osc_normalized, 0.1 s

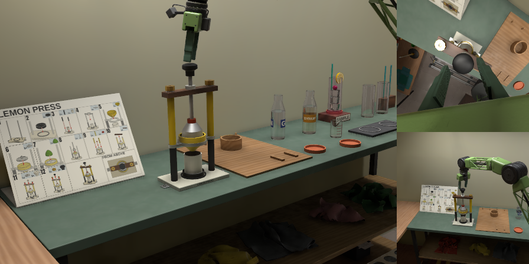R 930 281 381, 17 3 -98, 16 -99 0, 54. Base. Camera 413 1629 536, 33 -91 -25, -94 -34 -3

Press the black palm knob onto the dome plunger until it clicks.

[-0.071, -0.021, 0.077, 0.000, 0.000, 0.000, -0.53, 0.000, 0.000, 0.000]
